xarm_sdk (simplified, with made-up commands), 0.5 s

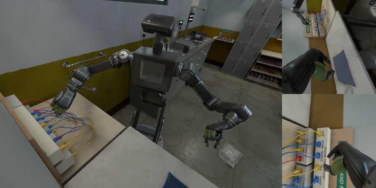R 537 -364 260, 32 -57 -76, 88 47 1, 13, tips 15 27 124, 15 67 126, 7 43 74, -10 40 66, -21 39 59. L 381 420 207, 68 7 -73, -9 100 1, 12, tips 16 -28 125, 15 -66 126, 6 -44 74, -10 -41 66, -21 -39 59. Base. Camera 860 154 763, -78 -21 -59, -33 94 9
right.set_servo_cartesian([537.1, -363.8, 260.3, 179.0, 40.6, 117.6])
right.set_gripper_position(114)
right.move_thumb(15.1, 27.0, 124.3)
right.move_index(15.3, 66.7, 125.6)
right.move_middle(6.7, 43.0, 74.1)
right.move_ring(-10.1, 40.3, 66.1)
right.move_little(-21.3, 39.2, 59.4)
left.set_servo_cartesian([380.8, 419.7, 206.5, 179.4, 43.3, -175.2])
left.set_gripper_position(110)
left.move_thumb(15.6, -27.6, 124.7)
left.move_index(14.8, -66.3, 125.8)
left.move_middle(6.4, -43.6, 74.0)
left.move_ring(-9.6, -40.6, 65.6)
left.move_little(-21.0, -39.1, 59.4)
base.move(0.0, 0.0, 0.0)

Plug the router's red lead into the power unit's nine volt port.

right.set_servo_cartesian([528.9, -387.6, 257.8, 179.5, 39.1, 109.2])
right.set_gripper_position(116)
right.move_thumb(14.5, 26.6, 124.0)
right.move_index(14.9, 67.3, 124.7)
right.move_middle(6.6, 43.1, 74.3)
right.move_ring(-10.2, 40.4, 66.1)
right.move_little(-20.9, 39.1, 59.4)
left.set_servo_cartesian([380.5, 419.7, 206.8, 179.4, 43.3, -175.2])
left.set_gripper_position(109)
left.move_thumb(16.0, -27.7, 124.4)
left.move_index(14.6, -66.0, 125.7)
left.move_middle(6.4, -43.7, 73.9)
left.move_ring(-9.7, -40.5, 65.2)
left.move_little(-21.6, -39.1, 58.7)
